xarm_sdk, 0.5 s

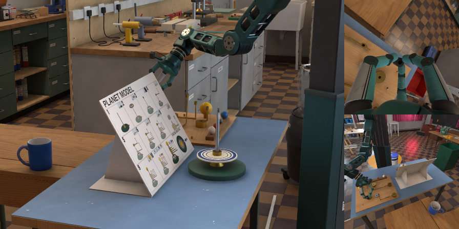R 651 67 140, 54 28 -79, 57 -82 10, 16, tips 0 -18 151, 9 5 149, -17 10 152. Base. Camera -968 1609 647, 67 -69 -27, -71 -70 0
arm.set_servo_cartesian([650.7, 66.6, 139.9, 172.9, -36.9, 39.2])
arm.set_gripper_position(91)
arm.move_thumb(0.0, -18.4, 151.3)
arm.move_index(9.1, 5.2, 149.3)
arm.move_middle(-17.1, 9.9, 151.6)
base.move(0.0, 0.0, 0.0)

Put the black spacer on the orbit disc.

arm.set_servo_cartesian([650.8, 66.5, 182.9, 172.9, -36.9, 39.1])
arm.set_gripper_position(5)
arm.move_thumb(0.0, -14.1, 149.5)
arm.move_index(7.7, 4.5, 148.1)
arm.move_middle(-10.7, 6.3, 148.9)
base.move(-0.1, 0.0, 0.0)
